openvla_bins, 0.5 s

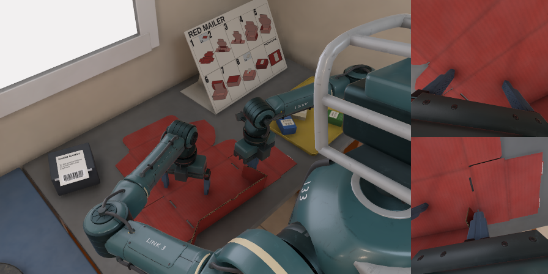R 133 90 1041, 1 72 70, 78 -44 44, 0. L -55 142 1038, 1 72 70, 98 15 -16, 108. Base. Camera 836, -1 -72 -69

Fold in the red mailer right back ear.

123 71 145 125 126 129 118 128 128 128 128 128 128 251 128 128 128
